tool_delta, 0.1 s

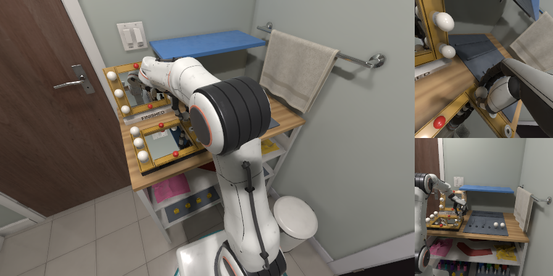R -108 500 666, -1 100 0, 66 1 75, 29, tips 21 40 176, 34 92 178, 9 90 177, -14 60 80, -31 59 73. Base. Head -20 45. Camera 584, 0 71 71, 100 0 0

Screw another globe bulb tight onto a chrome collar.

R500502499499498541485t502522493i498492497m499491496r500500500l501500500 B500500500 E500500
